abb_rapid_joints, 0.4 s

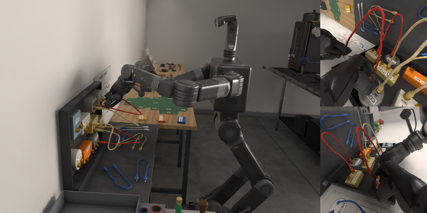R joints 65 2 -50 83 41 -66 -45, 585 114 1100, 72 0 -69, 0 100 0, 0, tips 17 37 106, 19 55 108, 7 45 62, -10 43 56, -22 42 51. L joints 92 49 -84 91 78 -61 -72, 610 257 1091, 72 34 -61, 1 87 50, 0, tips 19 -37 106, 19 -56 108, 7 -45 62, -10 -43 56, -22 -42 51. Torso joints 348. Base. Camera 317 1560 1513, 2 -96 -29, -100 -3 4
T_ROB_R: MoveAbsJ [65.2,1.8,-49.8,83.1,40.6,-66.3,-45.5], vmax, fine, tool0;
T_ROB_R: g_MoveTo 0.0;
T_ROB_R: Set_thumb [16.8,37.2,105.6];
T_ROB_R: Set_index [18.7,54.8,108.0];
T_ROB_R: Set_middle [6.5,45.1,62.4];
T_ROB_R: Set_ring [-10.5,42.9,56.0];
T_ROB_R: Set_little [-21.9,41.6,51.0];
T_ROB_L: MoveAbsJ [91.8,49.1,-84.1,90.6,78.0,-60.6,-72.5], vmax, fine, tool0;
T_ROB_L: g_MoveTo 0.0;
T_ROB_L: Set_thumb [19.1,-37.2,106.1];
T_ROB_L: Set_index [19.2,-55.8,108.2];
T_ROB_L: Set_middle [6.6,-45.1,62.4];
T_ROB_L: Set_ring [-10.0,-43.0,55.9];
T_ROB_L: Set_little [-21.6,-41.6,50.8];
Set_torso [347.7];
Set_base [0.0,0.0,0.0];

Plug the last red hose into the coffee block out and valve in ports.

T_ROB_R: MoveAbsJ [65.2,1.7,-49.8,82.9,40.8,-66.2,-45.6], vmax, fine, tool0;
T_ROB_R: Set_thumb [18.0,44.0,102.4];
T_ROB_R: Set_index [20.1,47.6,103.7];
T_ROB_R: Set_middle [6.5,45.2,62.4];
T_ROB_R: Set_ring [-10.2,42.8,55.7];
T_ROB_R: Set_little [-21.4,41.3,51.5];
T_ROB_L: MoveAbsJ [91.6,47.8,-83.8,88.0,78.2,-59.9,-73.9], vmax, fine, tool0;
T_ROB_L: g_MoveTo 0.5;
T_ROB_L: Set_thumb [20.6,-56.2,94.1];
T_ROB_L: Set_index [22.6,-37.3,95.2];
T_ROB_L: Set_middle [6.6,-44.9,62.6];
T_ROB_L: Set_ring [-10.1,-42.6,55.9];
T_ROB_L: Set_little [-21.0,-40.8,51.5];
Set_base [0.1,0.0,0.0];
